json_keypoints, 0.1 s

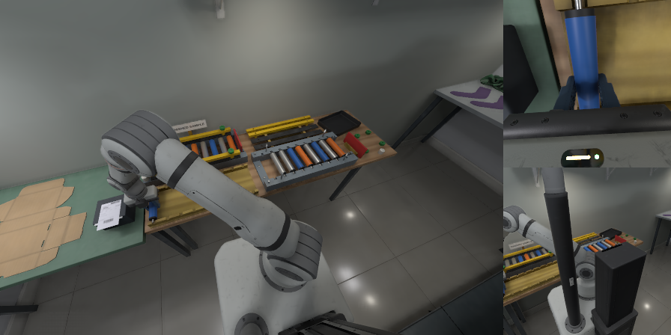R 433 461 30, 0 0 -100, 5 -100 0, 31. Base. Camera -4 130 740, 59 -17 -79, -28 -96 0
{"arm": {"points": [433.1, 460.9, 150.3, 431.4, 486.8, 30.4, 434.2, 435.9, 30.2]}, "base": [0.0, 0.0, 0.000]}

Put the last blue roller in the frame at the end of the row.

{"arm": {"points": [433.5, 458.8, 192.0, 432.2, 479.7, 72.1, 434.4, 438.8, 72.0]}}
